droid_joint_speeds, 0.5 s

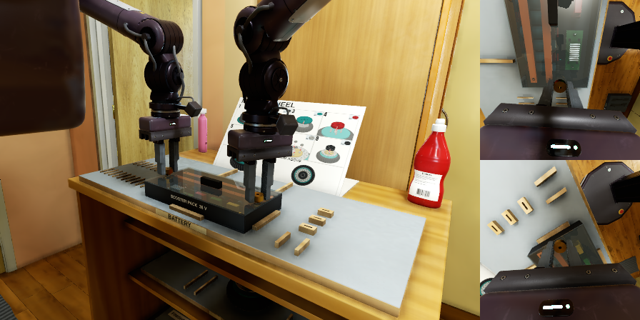R joints 108 32 -122 112 -64 6 -76, 424 -129 71, 0 0 -100, -90 44 0, 23. L joints 107 32 -120 112 -65 5 74, 422 122 71, 0 0 -100, -100 7 0, 23. Torso joints 804. Base. Camera -25 -410 280, 78 57 -26, 59 -80 3

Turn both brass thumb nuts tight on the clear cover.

[-0.19, 0.08, 0.24, -0.03, -0.19, -0.10, 2.04, 1.00, 0.22, -0.14, -0.28, 0.01, 0.25, 0.13, -2.02, 1.00, -0.001, 0.000, 0.000, 0.000]
